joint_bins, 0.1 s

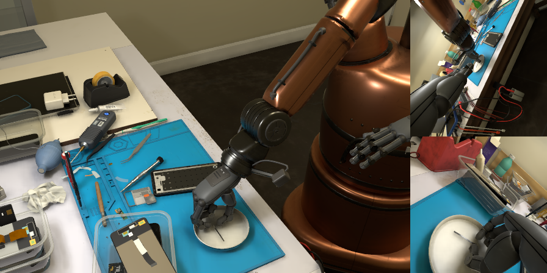R joints -18 68 -54 83 55 5 3, 639 -335 758, 19 9 -98, 62 -78 5, 4, tips 15 28 91, 15 51 92, 5 37 62, -9 34 55. L joints 1 39 23 112 -56 6 0, 487 -44 867, 15 -3 -99, -47 88 -10, 24, tips 46 -87 62, 22 -120 81, 4 -128 85, -15 -121 82. Torso joints 14. Camera 1158 -187 1399, -75 -24 -62, -31 95 0

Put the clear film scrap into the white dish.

129 122 130 130 125 128 124 12 128 128 128 128 128 128 128 128 128 128 128 128 128 128 128 128 128 128 128 77 128 128 128 128 128 128 128 128 128 128 128 128 128
